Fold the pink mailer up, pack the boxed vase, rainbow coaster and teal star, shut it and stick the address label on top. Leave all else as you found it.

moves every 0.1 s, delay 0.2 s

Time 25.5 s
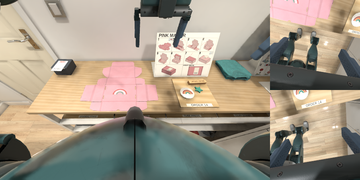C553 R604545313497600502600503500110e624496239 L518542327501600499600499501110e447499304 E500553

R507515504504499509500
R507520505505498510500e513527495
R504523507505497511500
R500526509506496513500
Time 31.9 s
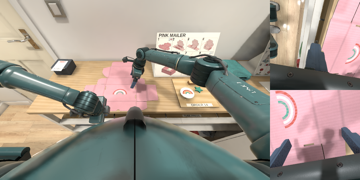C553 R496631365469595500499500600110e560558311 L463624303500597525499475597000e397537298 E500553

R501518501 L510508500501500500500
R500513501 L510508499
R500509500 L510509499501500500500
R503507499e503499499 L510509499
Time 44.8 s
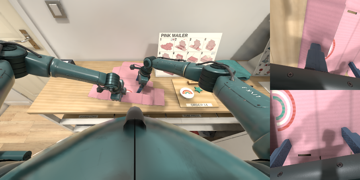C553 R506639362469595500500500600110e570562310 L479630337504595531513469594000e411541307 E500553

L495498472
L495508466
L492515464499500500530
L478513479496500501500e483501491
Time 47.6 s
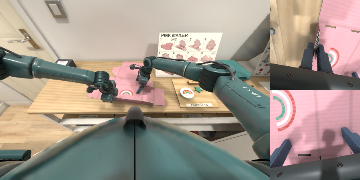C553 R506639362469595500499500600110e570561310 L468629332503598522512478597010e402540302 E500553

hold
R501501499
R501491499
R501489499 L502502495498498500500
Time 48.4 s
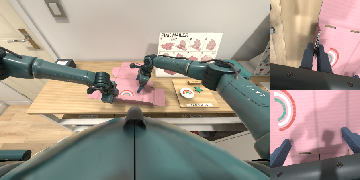C553 R507636361469595500499500600110e572560309 L469628329502598521508479597010e403540302 E500553

R503502499 L505501491500494500500
R501507500 L503501494500496500500
R500513500
R500514500
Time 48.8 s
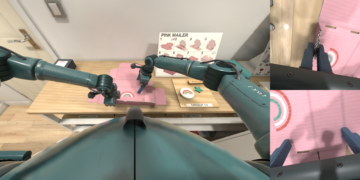C553 R508637361469595500498500600110e573560309 L471628325500598521499479598010e405542303 E500553

R500512500
R500513500
hold
hold
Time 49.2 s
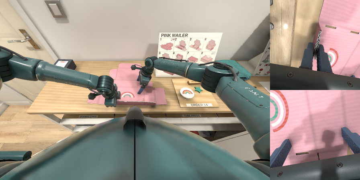C553 R508639361469595499498500600110e572562309 L471629325500598522498478598010e404542303 E500553

L500501501499500500514
hold
hold
hold
L497489502499502500490
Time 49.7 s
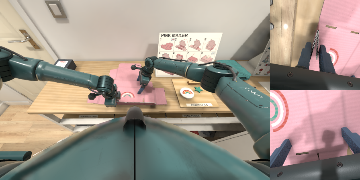C553 R508639361469595499498500600110e572562309 L471629325500598521498479598024e405542303 E500553

L493468503498506501490e488476495
L486462509496514501477e485470490
L479473520493524502500
L473488528490530504500
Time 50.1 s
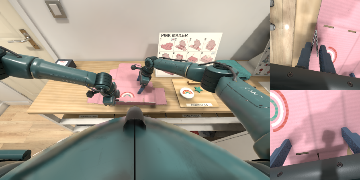C553 R508639361469595499499500600110e571562309 L469621326501598520505480598014e401535301 E500553

L471493534489532504500
L472497536491533504500
L474502536493534503500
L477509535496534502500
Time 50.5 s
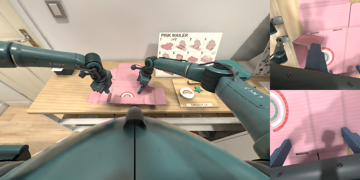C553 R508639361469595499499500600110e572562309 L458614337501600505546495589000e398531299 E500553

L480513536499535501500
L481516536500535501500
L482517536500535500500
L482517536500535500500
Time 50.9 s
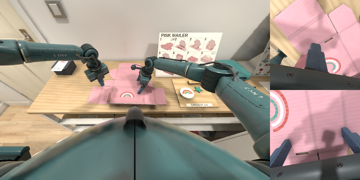C553 R508639361469595499499500600110e572562309 L448618351500600500583500556000e401536301 E500553

L484518534501535500500
L488525530501529501500
L495539521501519501500
L500540512501510500500
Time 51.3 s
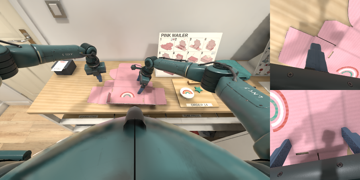C553 R508639361469595499499500600110e572562309 L441625365501600500599499510000e408544305 E500553

L501530506
L501516503
L501507501500500501500
hold
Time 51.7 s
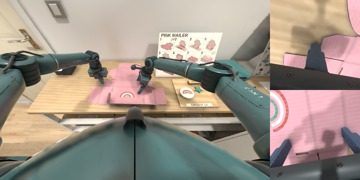C553 R508639361469595499499500600110e572562309 L440638369501600500600499498000e414552307 E500553

hold
L503502502
L505501502500501500500
L505496502
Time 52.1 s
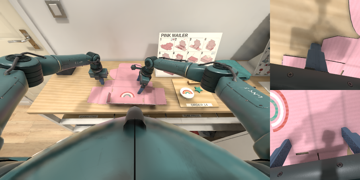C553 R508639361469595499499500600110e572562309 L440639369500600500600500498000e415552307 E500553

L503490501
L504486501
L506484501e498486502
L508483501
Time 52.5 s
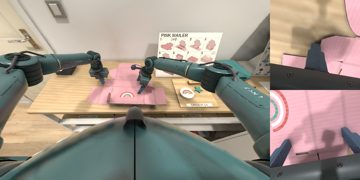C553 R508639361469595499499500600110e572562309 L442636369499600500600501497000e414550307 E500553

L508486501
L501498501
L492512501
L490522502
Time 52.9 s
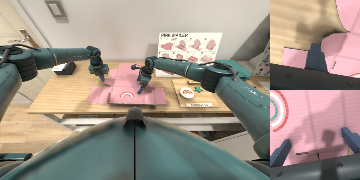C553 R508639361469595499499500600110e572562309 L444629369499600500600501497000e414545308 E500553

L493523502
L500515501
L505505501
L509491501
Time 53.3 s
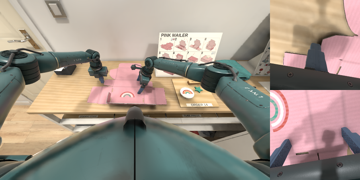C553 R508639361469595499499500600110e572562309 L441637369500600500600500497000e415550307 E500553

L514481501
L521478500
L528481500
L536488499
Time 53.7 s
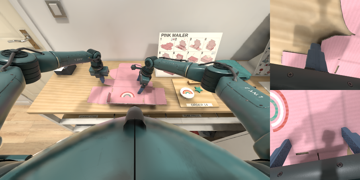C553 R508639361469595499499500600110e572562309 L444632370499600500600501497000e415546308 E500553

L542496499
L536503500
L528506500
L522512500
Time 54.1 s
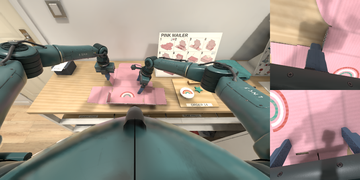C553 R507639361469595499499500600110e571562309 L458627369499600500600501497000e422545310 E500553

L519516500
L514518501
L510518501
L505515501
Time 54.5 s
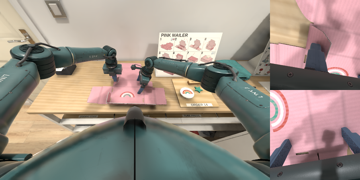C553 R508639361469595499499500600110e572562309 L467631369499600500600501497000e429549312 E500553

L502512501
hold
hold
hold
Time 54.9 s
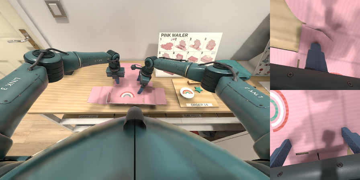C553 R508639361469595499499500600110e572562309 L469636369500600500600500497000e431551312 E500553

L502491499500500500540
L504480496500500500540
L505476492501500500540
L503480486502500500540
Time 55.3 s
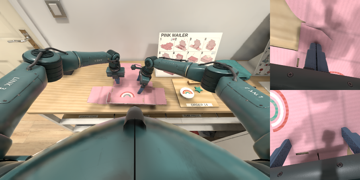C553 R508639361469595499499500600110e572562309 L470632368500600501600500497009e429548312 E500553

L501486480505500500540e476478496
L498493476508500499540
L495500475508500499540
L491505477507500499540
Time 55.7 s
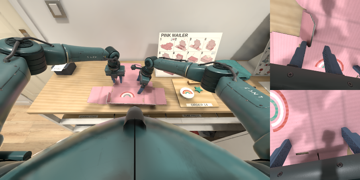C553 R508639361469595499499500600110e572562309 L471625360500600509600501497045e419540310 E500553

L487510480507500499540
L485516484506500500540
L488522490503500500500
L493526495501500500529
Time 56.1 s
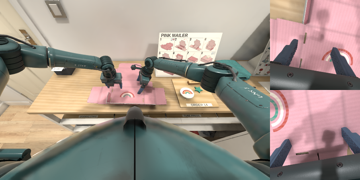C553 R508639361469595499499500600110e572562309 L466629351500598520600500497081e410538306 E500553

L497518499
hold
hold
L500502502
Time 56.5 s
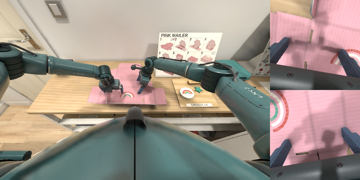C553 R508639361469595499499500600110e572562309 L464635349500598521600500497110e409542306 E500553

L500507502
L500512501
L500513501
R500511500 L500513501499500500500
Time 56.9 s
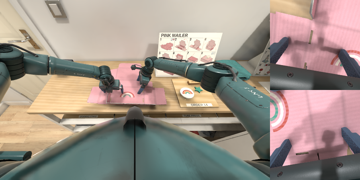C553 R508639361469595499499500600110e572562309 L464637349501598521600500497109e409543306 E500553

R500505500 L500514501
R502495497500500500460
R510478488500502498460e526482500
R519462478501505496460e541469498
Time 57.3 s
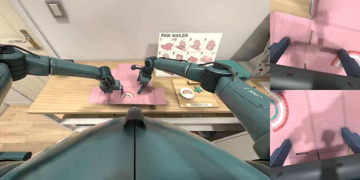C553 R508638360469595499499501600104e573562309 L464637349501598521600500497109e410543306 E500553

R524464465503504492460
R523473455505502490460
R521479451505502489500
R520483449505502489500
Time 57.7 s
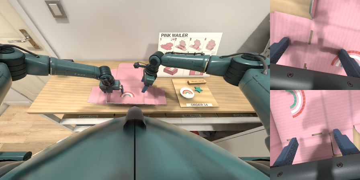C553 R516623347478598505503495600068e590549307 L464637349501598521600500497109e409543306 E500553

R517492447506501489500
R512502446506500491500e508492496
R508510446506501492500
R506516448506501493500
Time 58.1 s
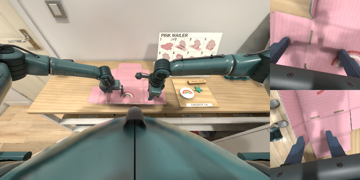C553 R523619324492599515504486599046e597543304 L464637350501598521600500497109e409543306 E500553

R503531469504500495500
R502542495501500497500
R504529518
R506507531
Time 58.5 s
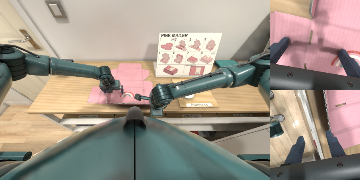C553 R524631310500598521503479598046e594551305 L464637350501598521600500497109e410543306 E500553

R500495535500500500500
R492495531
R482495525e480493511
R476496518e476495512
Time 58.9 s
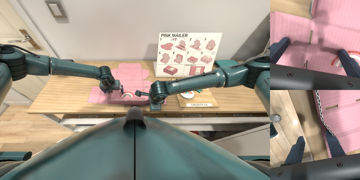C553 R524631322501598521503479598046e593550305 L464637350501598521600500497110e409543306 E500553

R473498511e475502510
R474500505500500500492e477505508
R476502500
R479502498500500500476
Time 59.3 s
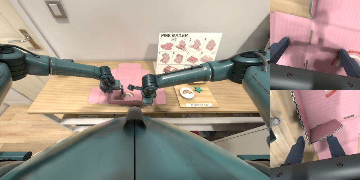C553 R514630327501598521503479598043e583549310 L464637350501598521600500497110e410543306 E500553

R484502497
R489502497500499500490
R492502498500499500486
R494502498
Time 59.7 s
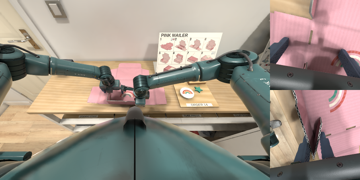C553 R507630325501598521503479598020e577551311 L464637350501598521600500497110e410543306 E500553

R496502500
hold
hold
R498501501500500501497
R498501501500500501497
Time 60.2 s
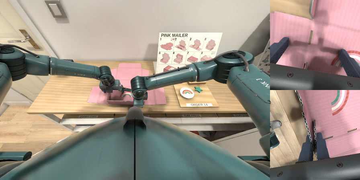C553 R505631324501598521503479598009e575551312 L464637350501598521600500497110e409543306 E500553

R498501501499499500497
R498501501499499500497
R498501501499499500497
R498501501500499500497
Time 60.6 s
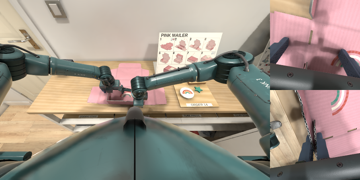C553 R505631324501598521503479598009e576551311 L464637350501598521600500497110e409543306 E500553

R498501501500499500497
hold
hold
R498501501499499500515
hold
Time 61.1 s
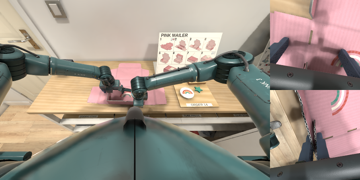C553 R505631324501598522503478598009e575551311 L464637350501598521600500497110e409543306 E500553

hold
hold
R504490502499501500490
R509469504499502500490
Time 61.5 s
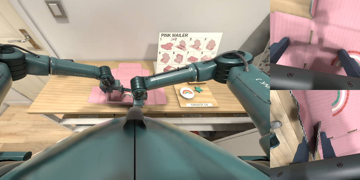C553 R505630324501598521503479598024e575551312 L464637350501598521600500497110e410543306 E500553

R516462512497509501476
R522473521493521503500e520483496
R528487527489530504500e520493494
R530493531489532504500
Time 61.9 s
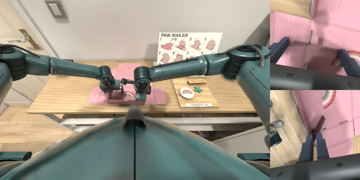C553 R511618329502599516518484597000e582545311 L464637350501598521600500498110e410543306 E500553

R529498532490532504500
R527502534493533503500
R524508534496534502500
R522513535498534501500
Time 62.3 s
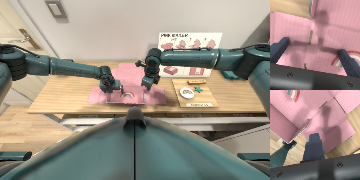C553 R524616341500600502561499579000e589545308 L464637350501598521600500498110e410543306 E500553

R520516535500534500500e494507502
R519517536501534500500e493505502
R518517535501534500500
R518518534500534500500
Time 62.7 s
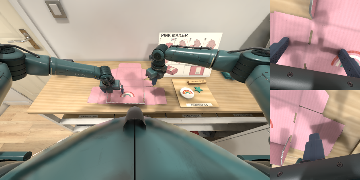C553 R533622355500600500592500540000e587548308 L464637350501598521600500498110e410543306 E500553

R512525529500528500500
R505538521500518500500
R500540513501509500500
R499530506501503500500
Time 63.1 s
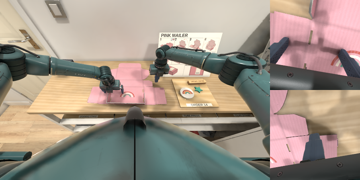C553 R539633367500600499600500500000e580555309 L464637350501598521600500498110e410543306 E500553

R499516503
hold
hold
R494503501
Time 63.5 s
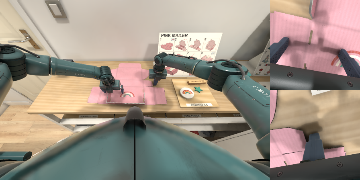C552 R539641368500600500600500497000e577560309 L464637350501598521600500498110e410543306 E500553

R491501501
R491496501
R496491501
R497486502
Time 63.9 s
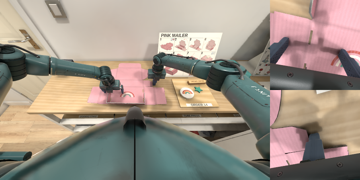C553 R536640367500600500600500498000e575559309 L464637350501598521600500498110e410543306 E500553

R495484502e502488503
R493483502
R493486501
R501500501
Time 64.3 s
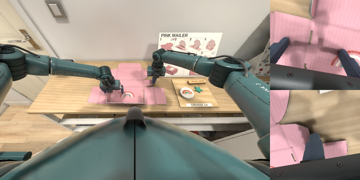C553 R534633368500600501600500498000e576555310 L464637350501598521600500498110e410543306 E500553

R510513502
R511523501
R506523502
R499516501
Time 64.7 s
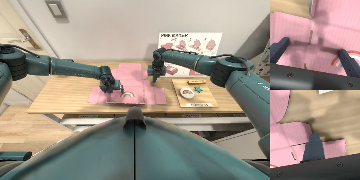C553 R537636368500600501600500498000e577557310 L464637350501598521600500498110e410543306 E500553

R495505502
R491492502
R487481502
R481477501
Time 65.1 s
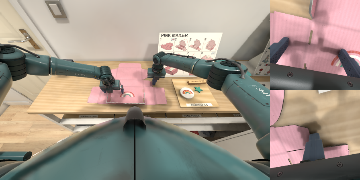C553 R535638368500600500600500498000e575558310 L464637350501598521600500498110e410543306 E500553

R477480501
R470487502
R466494502e472495506
R467501502
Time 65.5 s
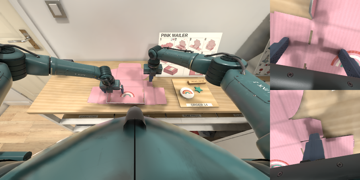C553 R526629368500600501600500498000e571554312 L464637350501598521600500498110e410543306 E500553

R472506503
R477513502
R481516502
R486518502
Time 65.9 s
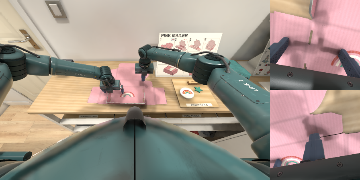C553 R513631368500600500600500498000e559555313 L464637350501598521600500498110e410543306 E500553

R490518502
R494515502
R497511502
R500507502
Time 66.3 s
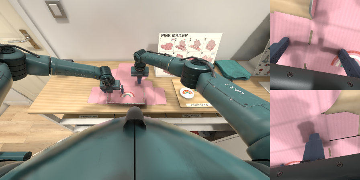C553 R509638368500600500600500498000e551559311 L464637350501598521600500498110e410543306 E500553

R500503502
hold
hold
hold
hold
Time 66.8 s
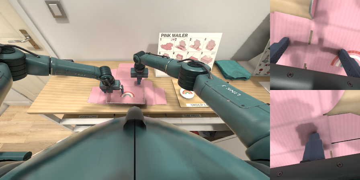C553 R509639368500600500600500498000e550560311 L464637350501598521600500498110e410543306 E500553

R500502502
R499503503
hold
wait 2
R521493501
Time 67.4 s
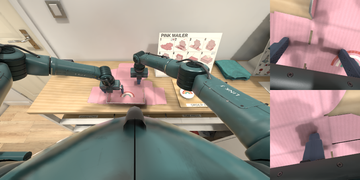C553 R508639369500600500600500498000e549560311 L464637350501598521600500498110e410543306 E500553

R541486500
R554488501e558488502
R552497500e548492498
R547509500e536499495
